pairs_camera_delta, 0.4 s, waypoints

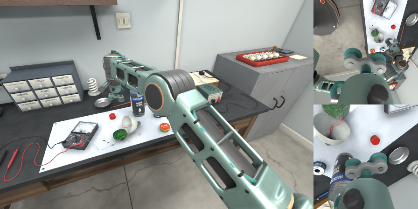R -197 -27 697, -15 68 72, -99 -17 -4, 40. L -349 -72 287, 25 62 75, -1 -77 64, 40. Camera 550, 0 -81 -59

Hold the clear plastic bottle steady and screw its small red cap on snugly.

R: position x=-9 y=+27 z=+35 rotation rx=+0.3 ry=-0.5 rz=-0.5 | L: position x=+0 y=+0 z=+0
